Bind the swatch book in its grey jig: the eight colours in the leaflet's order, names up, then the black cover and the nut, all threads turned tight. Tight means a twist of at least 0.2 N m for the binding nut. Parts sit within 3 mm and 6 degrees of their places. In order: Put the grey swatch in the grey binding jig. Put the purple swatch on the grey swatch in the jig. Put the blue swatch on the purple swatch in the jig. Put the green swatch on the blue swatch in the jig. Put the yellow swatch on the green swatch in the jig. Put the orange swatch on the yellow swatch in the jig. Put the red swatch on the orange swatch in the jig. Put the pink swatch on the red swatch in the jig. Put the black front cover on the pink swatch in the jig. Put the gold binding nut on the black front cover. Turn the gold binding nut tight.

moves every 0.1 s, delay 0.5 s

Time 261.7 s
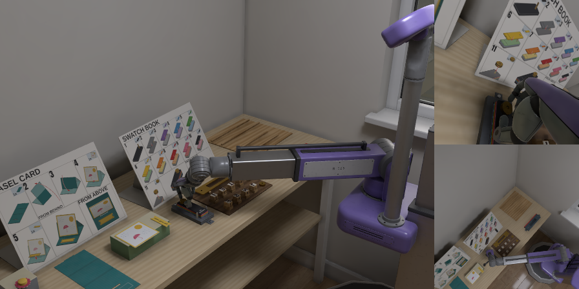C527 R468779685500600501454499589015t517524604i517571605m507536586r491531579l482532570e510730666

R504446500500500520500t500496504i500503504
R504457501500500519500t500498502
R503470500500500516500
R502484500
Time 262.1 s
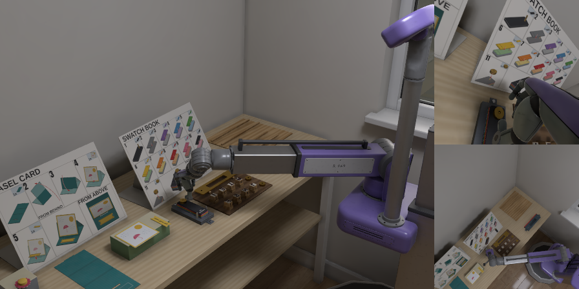C527 R468769685495600500454497589027t516516608i516581608m507536586r491531579l482532570e511724667

hold
R500498500500500501500
hold
hold
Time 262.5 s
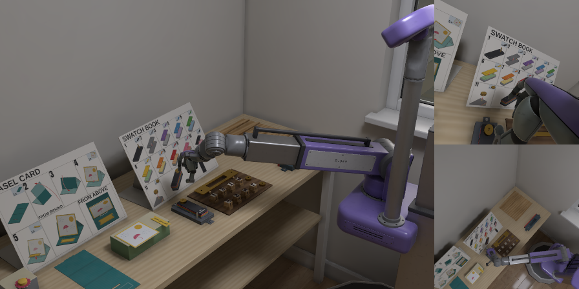C527 R469749686471596501456486589035t515510613i515585614m507536586r491531579l482532570e522711667

hold
hold
hold
hold
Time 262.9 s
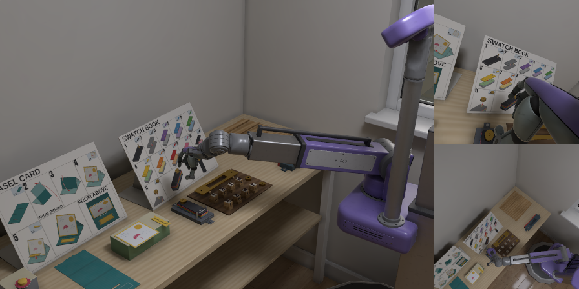C527 R468747685466594501457484589035t515510613i515585614m507536586r491531579l482532570e525710667

R501499501
hold
hold
hold
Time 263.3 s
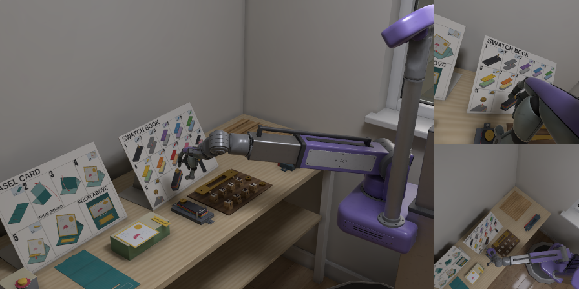C527 R468747685466594501457483589035t515510613i515585614m507536586r491531579l482532570e525710667

hold
hold
hold
hold
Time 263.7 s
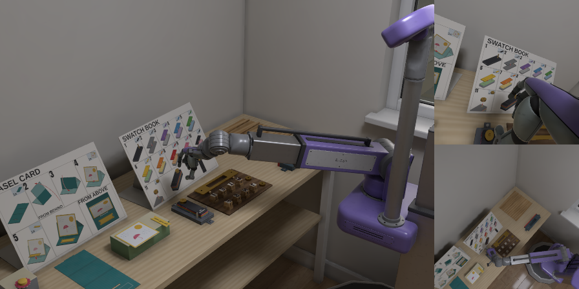C527 R468747685466594501457483589035t515510613i515585614m507536586r491531579l482532570e525710667

done
